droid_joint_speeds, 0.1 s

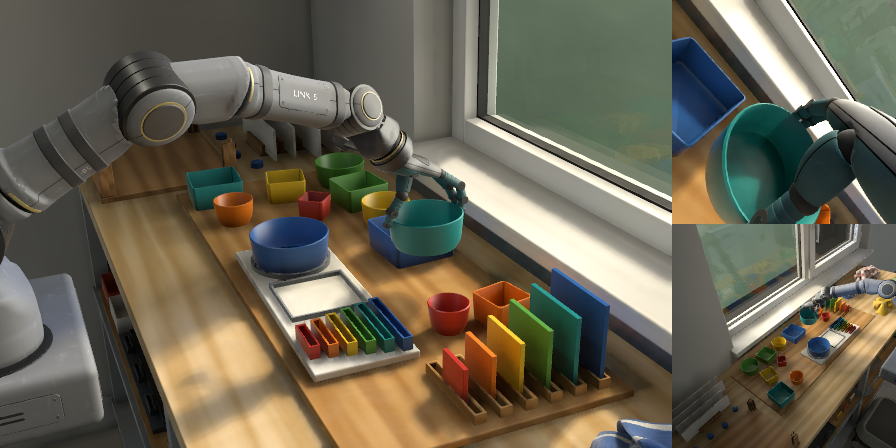R joints 10 54 32 63 -50 34 29, 690 78 125, 4 -5 -100, 100 7 4, 81, tips 13 -22 96, 18 100 98, 4 99 99. Torso joints 536. Base. Camera 134 -1038 651, 32 86 -39, 93 -36 -4

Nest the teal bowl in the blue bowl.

[-0.20, -0.69, -0.13, 0.99, -0.12, -0.24, 0.52, 0.00, 0.000, 0.000, 0.000, 0.000, 0.000, 0.000, 0.000, 0.000, 0.000, 0.000, 0.000, 0.000, 0.00]
